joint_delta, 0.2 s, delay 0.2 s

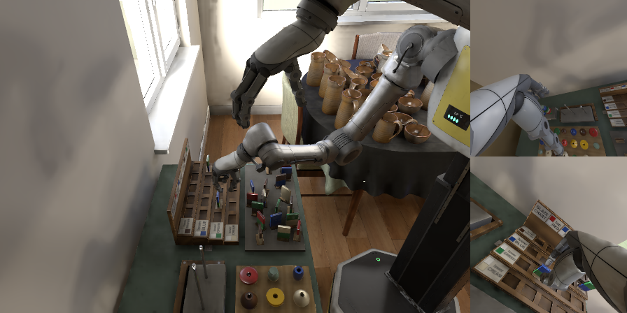R joints 16 12 -1 99 -7 -80 29, 643 -370 129, 4 -4 -100, 92 -40 5, 8, tips 16 34 134, 17 67 135, 7 47 80, -11 43 71. L joints 114 31 -72 71 -100 87 -115, 648 -89 598, 0 0 -100, -100 0 0, 104, tips 9 10 133, 25 -112 135, 6 -113 135, -11 -113 131. Torso joints 865. Base. Camera 898 336 888, -30 -71 -64, -91 41 -3

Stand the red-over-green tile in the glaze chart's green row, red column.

R421508430627605501383499t500500500i500500500m500500500r500501499 L500499500498500500499500 B500500500
